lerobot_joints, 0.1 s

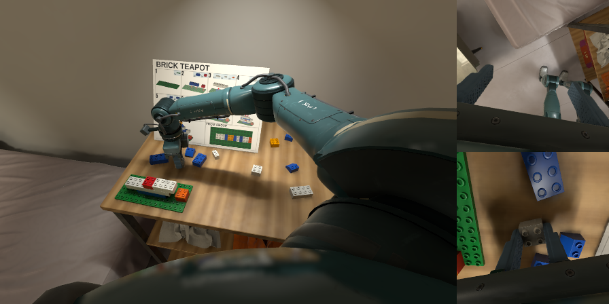R joints 76 29 -97 65 -95 73 -19, 559 -205 21, -1 0 -100, 83 -55 -1, 31. L joints 119 64 -107 96 103 -98 31, 452 363 297, 0 0 -100, 0 -100 0, 110. Torso joints 397. Base. Head -39 46. Camera 92 -51 545, 54 -44 -72, -63 -78 0
{"right_j1.pos": 76.0, "right_j2.pos": 29.1, "right_j3.pos": -97.0, "right_j4.pos": 64.9, "right_j5.pos": -95.3, "right_j6.pos": 72.7, "right_j7.pos": -19.0, "right_grip.pos": 28, "left_j1.pos": 118.8, "left_j2.pos": 63.8, "left_j3.pos": -107.2, "left_j4.pos": 95.8, "left_j5.pos": 103.3, "left_j6.pos": -97.6, "left_j7.pos": 31.0, "left_grip.pos": 100, "t1.pos": 396.7, "forward.pos": 0.0, "left.pos": 0.0, "turn_left.pos": 0.0, "pan.pos": -39.0, "tilt.pos": 46.1}

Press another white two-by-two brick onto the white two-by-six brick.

{"right_j1.pos": 77.6, "right_j2.pos": 29.6, "right_j3.pos": -96.5, "right_j4.pos": 66.4, "right_j5.pos": -94.8, "right_j6.pos": 74.5, "right_j7.pos": -17.5, "right_grip.pos": 0, "left_j1.pos": 118.9, "left_j2.pos": 63.9, "left_j3.pos": -107.2, "left_j4.pos": 95.8, "left_j5.pos": 103.3, "left_j6.pos": -97.6, "left_j7.pos": 31.0, "left_grip.pos": 100, "t1.pos": 396.7, "forward.pos": 0.0, "left.pos": 0.0, "turn_left.pos": 0.0, "pan.pos": -38.8, "tilt.pos": 46.1}
